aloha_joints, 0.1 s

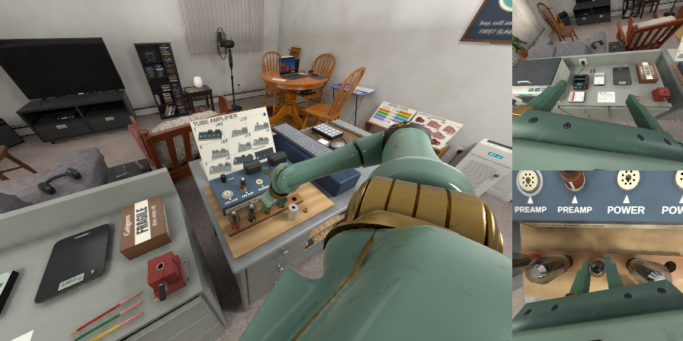R joints -7 86 -20 123 63 -59 71, 368 -422 65, 33 -4 -94, -11 -99 0, 26. L joints 14 82 57 121 -119 115 -42, 373 426 559, 82 -18 -55, -40 -86 -32, 110. Torso joints 321. Base. Head -50 40. Camera 127 -65 607, 49 -59 -64, -77 -64 0
[0.236, 1.440, 1.000, 2.105, -2.086, 2.009, -0.738, 1.00, -0.126, 1.496, -0.357, 2.143, 1.104, -1.034, 1.244, 0.23, 0.321, 0.000, 0.000, 0.000, -0.873, 0.698]

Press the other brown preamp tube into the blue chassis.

[0.236, 1.439, 1.000, 2.104, -2.086, 2.009, -0.738, 1.00, -0.126, 1.506, -0.355, 2.148, 1.110, -1.032, 1.247, 0.01, 0.321, 0.000, 0.000, 0.000, -0.872, 0.698]
